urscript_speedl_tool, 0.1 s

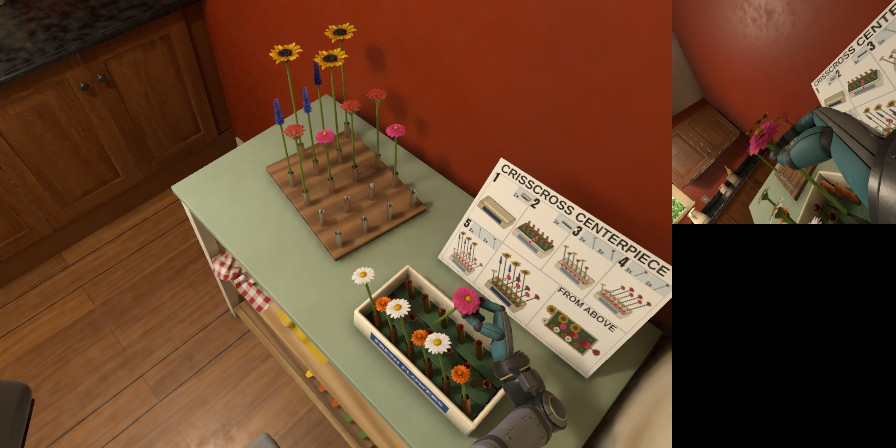R 224 764 366, -88 -16 46, 47 -7 88, 0, tips 13 32 104, 14 46 105, 5 37 58. Base. Camera 1017, -1 81 58, 100 1 0

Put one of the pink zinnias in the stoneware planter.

speedl(in_tool([-0.004, -0.002, 0.000, 0.00, 0.00, 0.00]), a=5)
rq_move(254)
set_thumb([0.000, 0.000, 0.000])
set_index([0.000, 0.000, 0.000])
set_middle([0.000, 0.000, 0.000])
set_base([0.000, 0.000, 0.00])
